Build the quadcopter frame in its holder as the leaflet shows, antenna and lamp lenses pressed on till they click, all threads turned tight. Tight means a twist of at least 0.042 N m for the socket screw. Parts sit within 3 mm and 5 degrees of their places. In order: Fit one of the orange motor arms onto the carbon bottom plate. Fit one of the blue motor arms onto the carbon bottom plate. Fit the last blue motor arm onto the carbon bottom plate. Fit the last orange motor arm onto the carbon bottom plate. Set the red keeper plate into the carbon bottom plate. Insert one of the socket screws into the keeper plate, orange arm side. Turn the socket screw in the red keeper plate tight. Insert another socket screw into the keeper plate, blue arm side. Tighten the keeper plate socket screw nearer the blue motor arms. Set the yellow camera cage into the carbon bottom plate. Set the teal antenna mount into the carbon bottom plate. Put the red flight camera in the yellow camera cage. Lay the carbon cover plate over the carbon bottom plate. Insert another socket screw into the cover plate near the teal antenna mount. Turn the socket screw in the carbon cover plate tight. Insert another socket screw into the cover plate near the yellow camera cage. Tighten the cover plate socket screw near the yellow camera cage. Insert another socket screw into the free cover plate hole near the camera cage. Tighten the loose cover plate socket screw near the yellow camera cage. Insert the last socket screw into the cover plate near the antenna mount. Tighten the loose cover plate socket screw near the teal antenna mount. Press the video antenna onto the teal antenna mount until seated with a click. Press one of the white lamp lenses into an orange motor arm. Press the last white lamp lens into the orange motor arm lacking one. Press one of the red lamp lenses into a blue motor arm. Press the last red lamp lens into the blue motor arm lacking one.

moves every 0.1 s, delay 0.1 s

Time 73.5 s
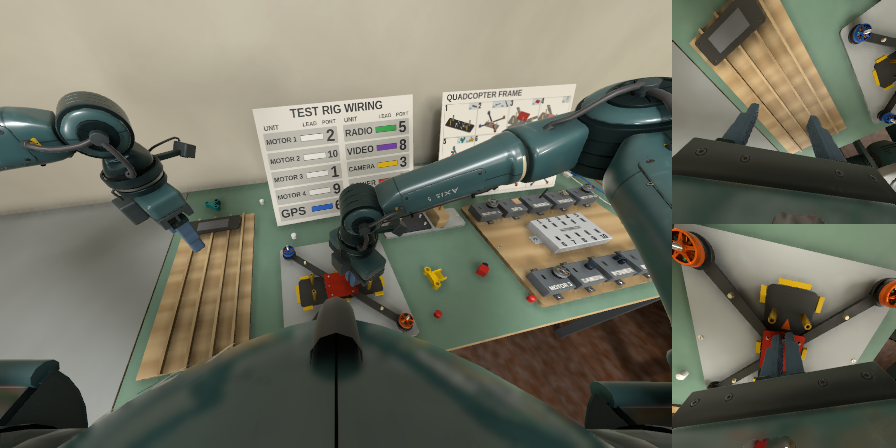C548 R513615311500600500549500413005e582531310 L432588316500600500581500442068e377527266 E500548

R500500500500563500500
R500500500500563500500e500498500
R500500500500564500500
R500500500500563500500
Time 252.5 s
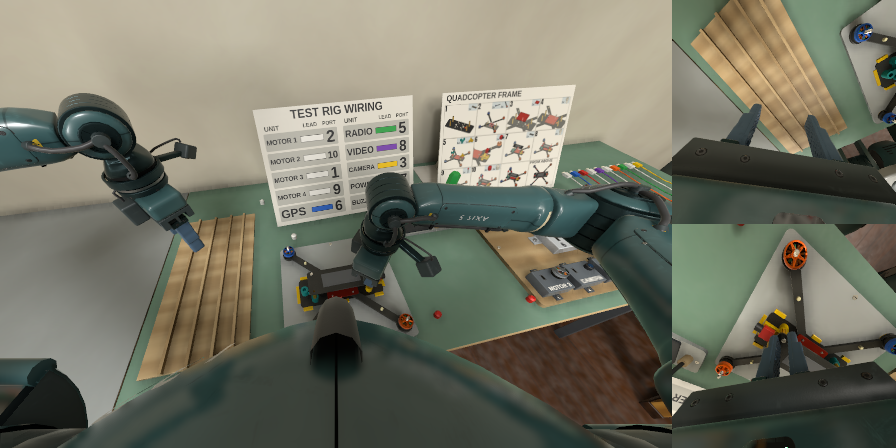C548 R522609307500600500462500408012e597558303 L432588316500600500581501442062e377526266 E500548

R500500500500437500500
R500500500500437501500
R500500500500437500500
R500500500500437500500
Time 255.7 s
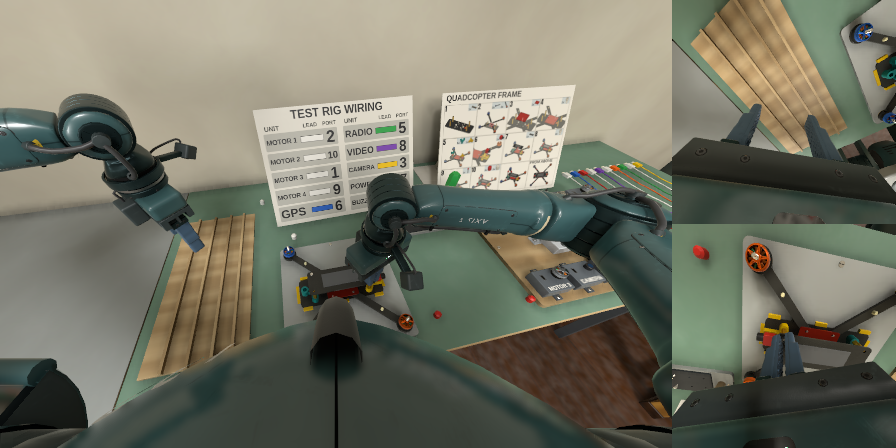C548 R522609308500600500408500461005e597561302 L432588316500600500581501442062e377526266 E500548

R500500499500564500500
R500499499500563500500
R499499499500562500500
R499499499499562500500
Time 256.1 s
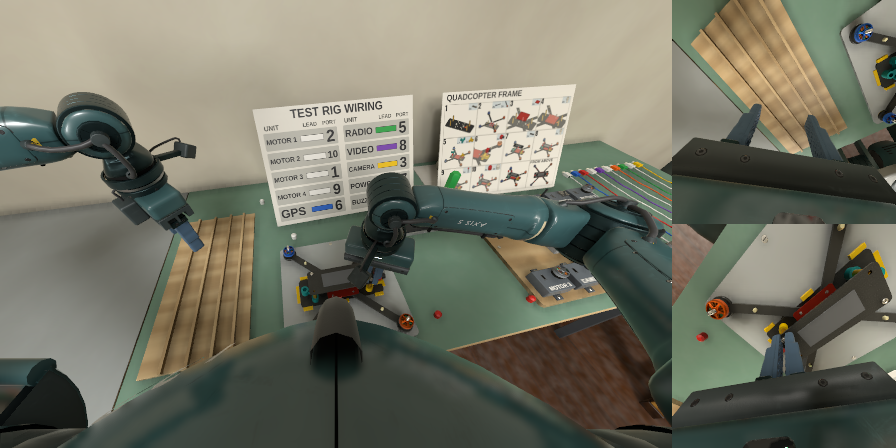C548 R522609308500600500408500538005e596564301 L432588316500600500581501442062e377526266 E500548

R499500500499563501500
R500500500500558501500e499507497
R499499500500538500500
hold
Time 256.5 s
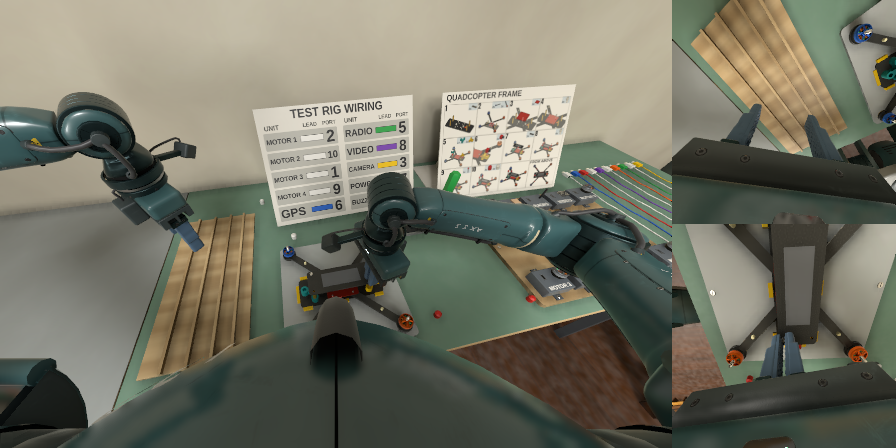C548 R522609308500600500470500595005e595568300 L432588317500600500581501442062e377526266 E500548

R499499500500503500500
hold
hold
R500500500500474500510
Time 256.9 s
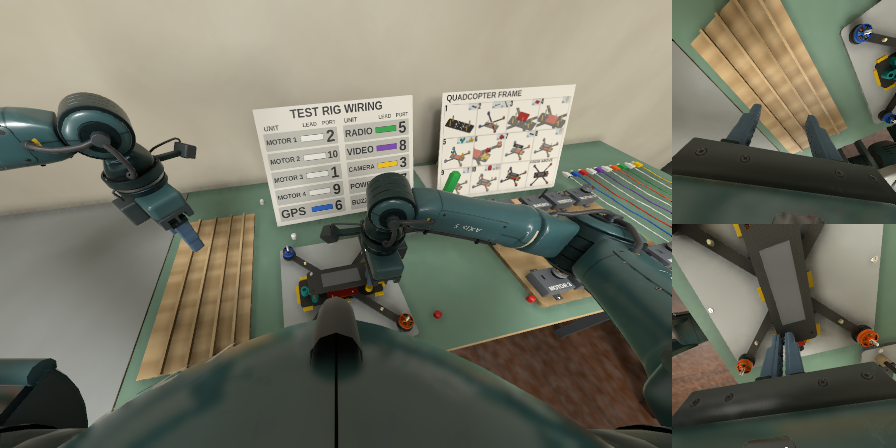C548 R522609308500600500484500599005e595569300 L432588316500600500581501442062e377526266 E500548

R500500500500449500507
R500500500500438500500
R500499500500438500500
R500500500500437500500
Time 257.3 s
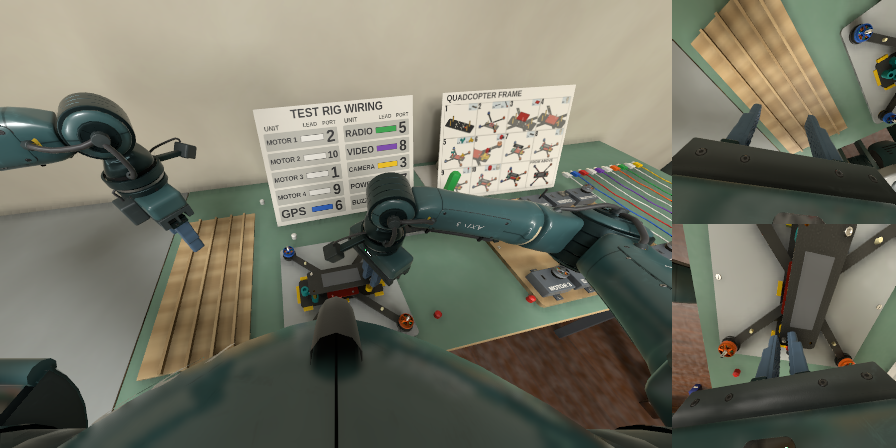C548 R522609308500600500434500575012e596566301 L432588316500600500581501442062e377526266 E500548

R500500500500437500500
R500500500500437500500
R500500500500437500500
R500500500500437500500
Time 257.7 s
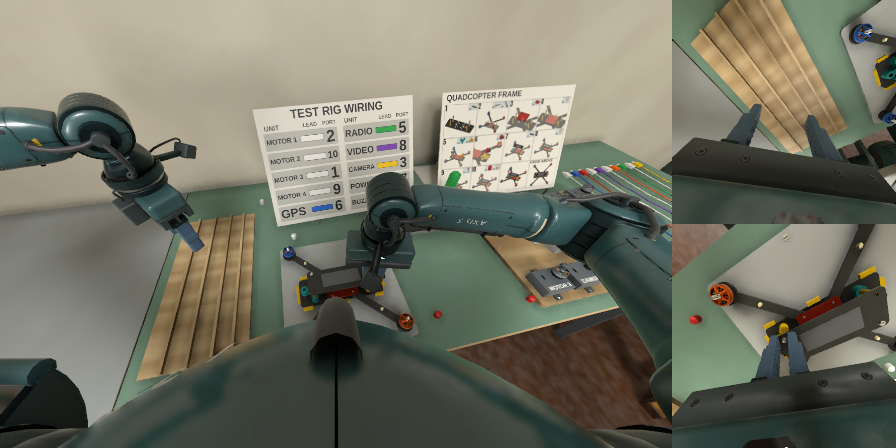C548 R522609308500600500400500495012e596562302 L432588316500600500581501442062e377526266 E500548

R500500500500437500500
R500500500500437500500
R500500500500438500500
R500500500500437500500
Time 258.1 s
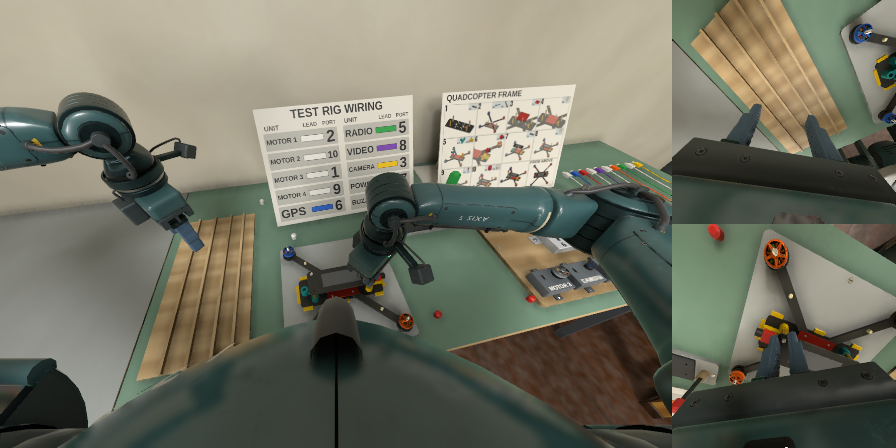C548 R522609308500600500442500419012e597558303 L432588316500600500581501442062e377526266 E500548

R500499500500437500500
R501500500500437500500
R500500500500438500500
R500500500500437500500
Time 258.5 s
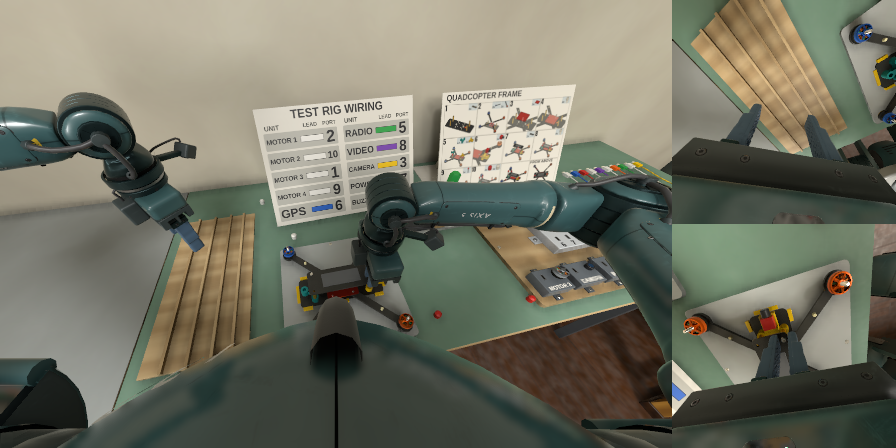C548 R522609308500600500527500404012e597555303 L432588316500600500581501442062e377526266 E500548

R500500500500437500500
R500500500500436500500
R500500500500436500500
R500500500500437500500e499489502
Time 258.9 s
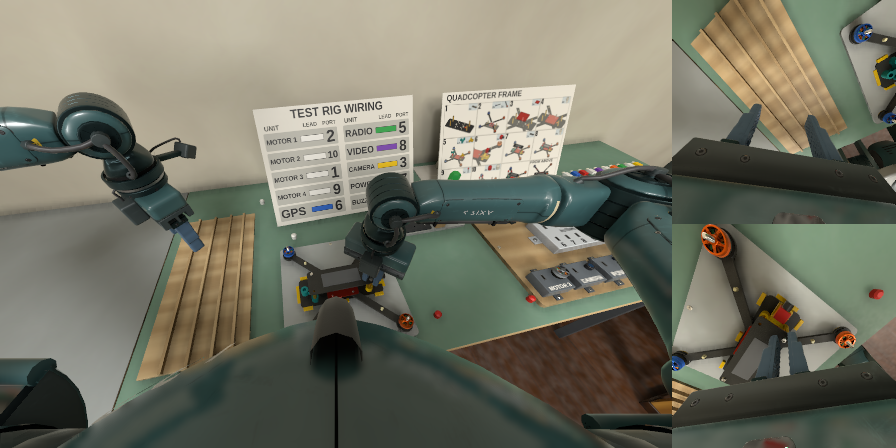C548 R522609308500600500592500461012e597553304 L432588316500600500581501442062e377526266 E500548

R500500500500437500500
R500500500500437500500
R500500500500437500500
R500500500500436500500
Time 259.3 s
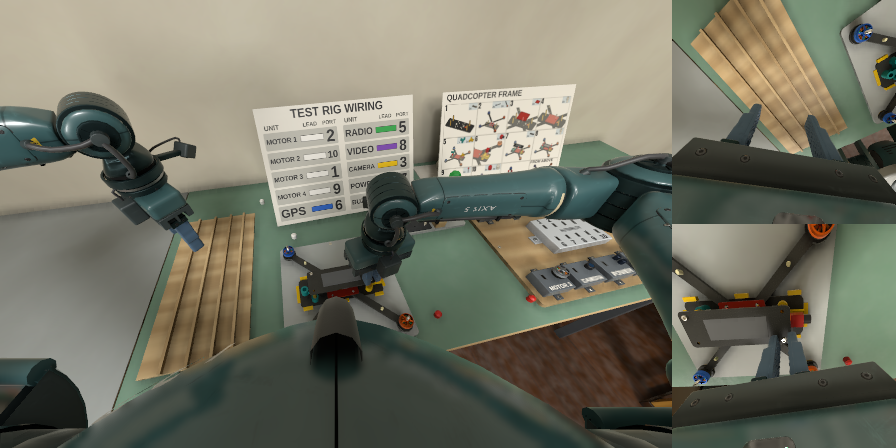C548 R522608308500600500588500547012e597549304 L432588316500600500581501442062e377526266 E500548

R500500500500445500488
R500500500500487500500
R500500500500533500500
R500500500500558500500
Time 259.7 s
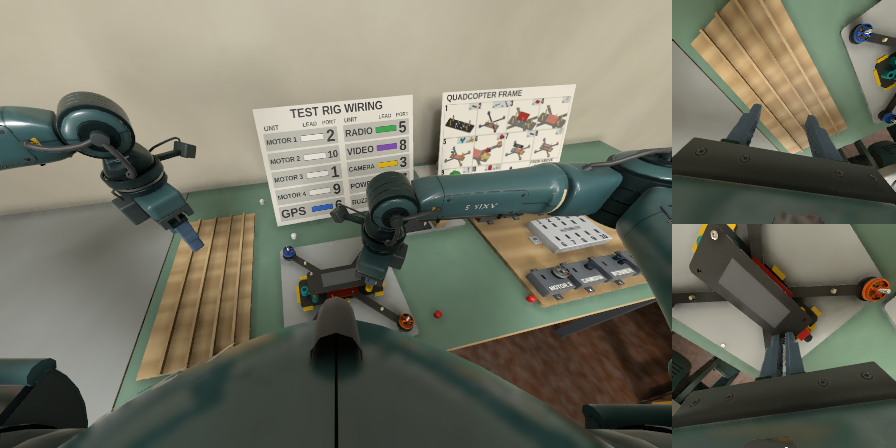C548 R522608308500600500542500591005e597547304 L432588316500600500581501442062e377526266 E500548

R500500500500563500500
R500500500500562500500
R500500500500563500500
R500500500500563500500e501504499
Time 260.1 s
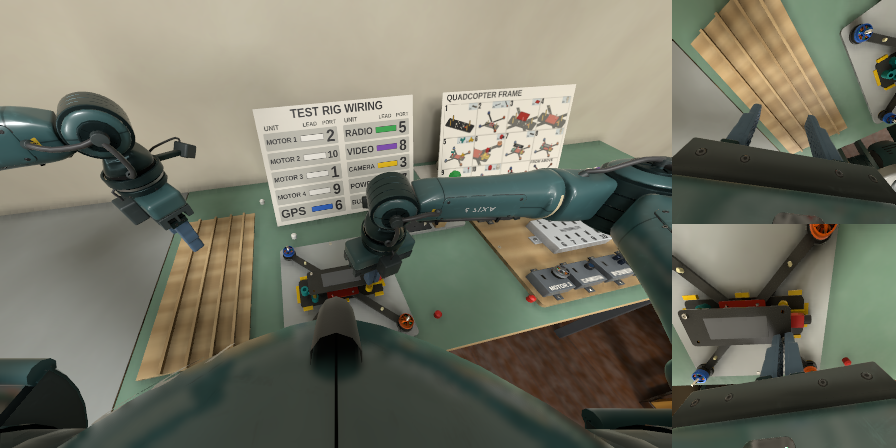C548 R522608308500600500596500528005e597550304 L432588316500600500581501442062e377526266 E500548

R500500500499563500500
R500500500499563500500
R500500500500563500500
R500500500500563500500
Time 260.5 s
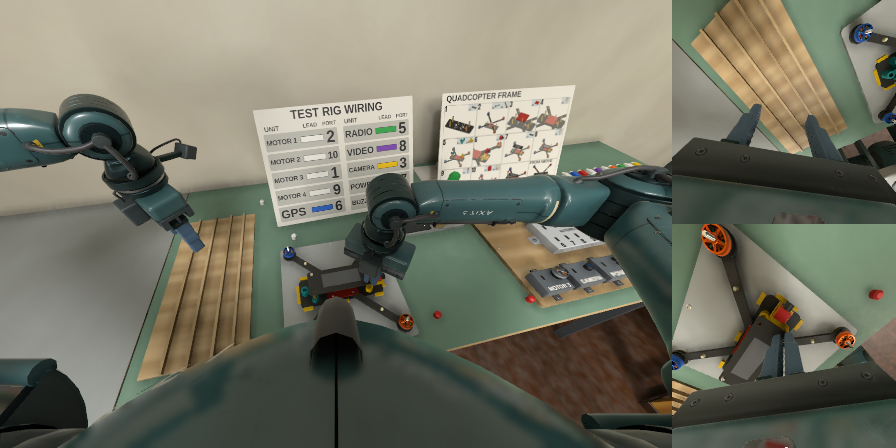C548 R522609308500600500582500443005e597553304 L432589316500600500581501442062e377526266 E500548

R500500500500564500500e500506499
R500500500500563500500
R500500500500562500500
R500500500500563500500
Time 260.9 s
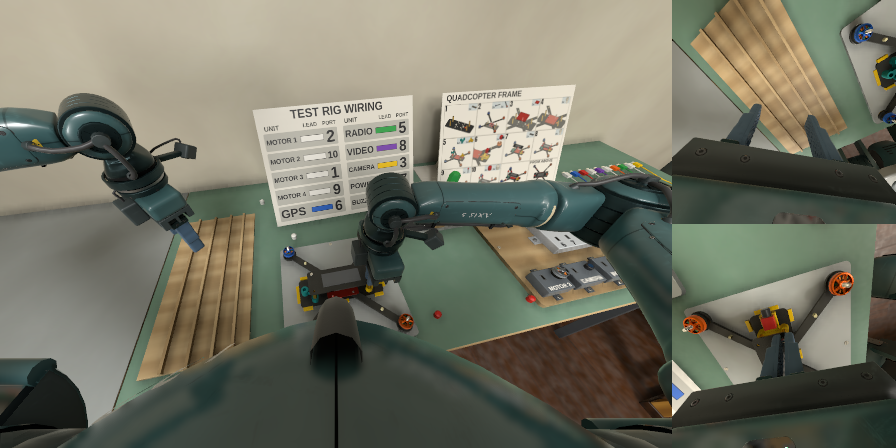C548 R522609308500600500507500400005e597556303 L432588316500600500581501442062e377526266 E500548

R500500500500561500500
R500500500500547500500
R500500500500479500500
hold
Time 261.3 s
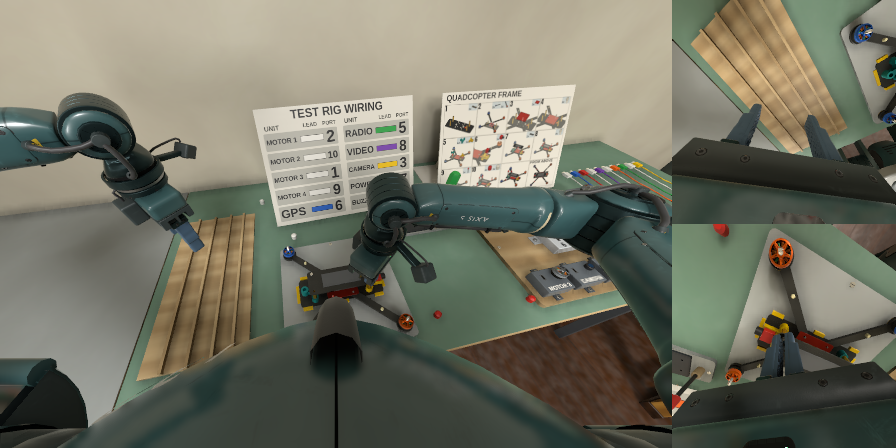C548 R522609308500600500433500426005e597559302 L432588316500600500581501442062e377526266 E500548

R500500500500476500500
hold
hold
R500500500500500500510
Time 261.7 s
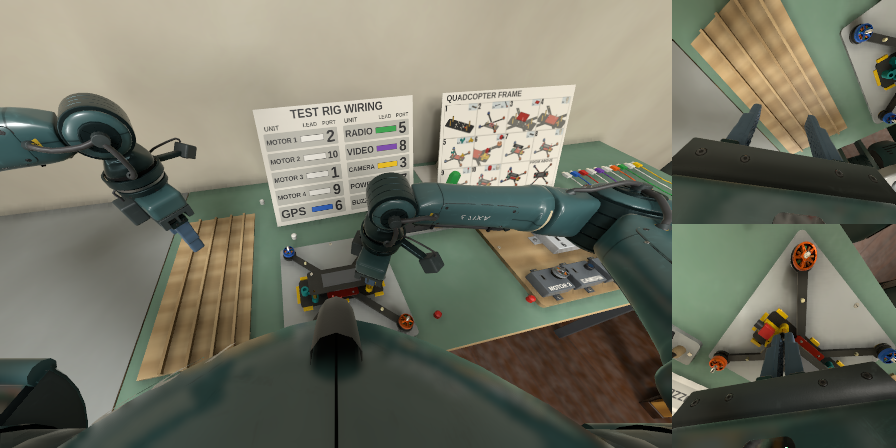C548 R522609308500600500461500408005e597558303 L432588316500600500581501442062e377526266 E500548

R500500500500500500509
hold
hold
R500498500
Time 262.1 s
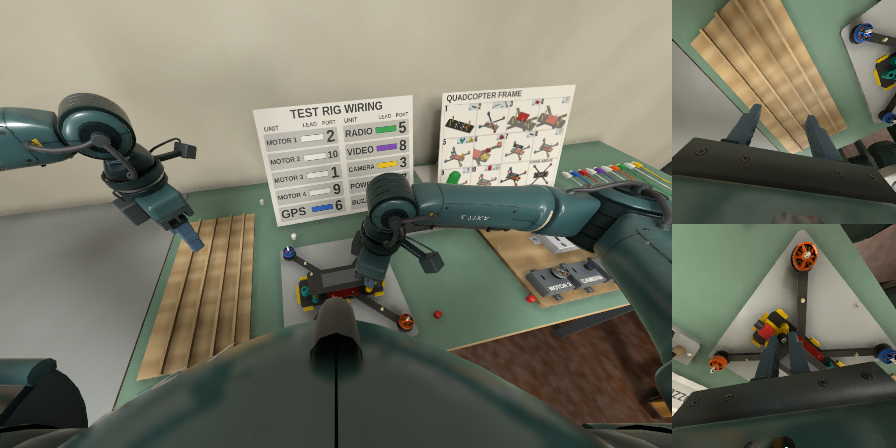C548 R522609308500600500461500408014e597558303 L432588316500600500581501442062e377526266 E500548

R500495500
R504491505500498499500
R512489512499493498503
R524492525499486496500
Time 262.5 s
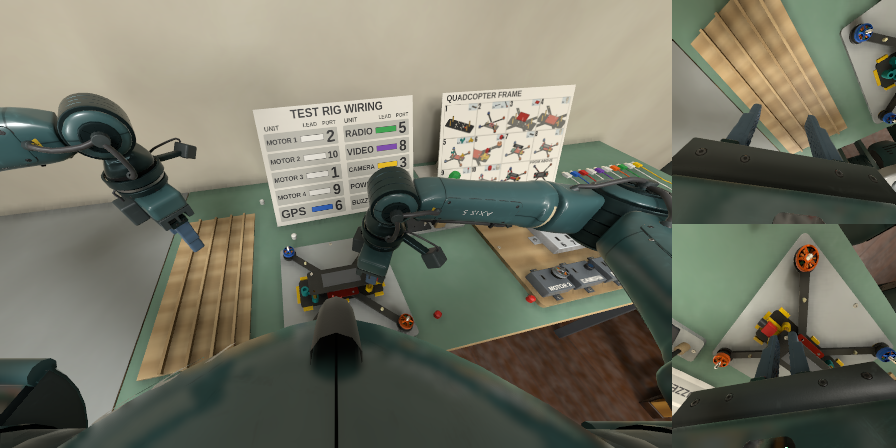C548 R523606309501600500464500407014e597557303 L432588316500600500581501442062e377526266 E500548

R536498538499478494500
R544503547499473492500
R547504550499472492500
R548504552500471492500
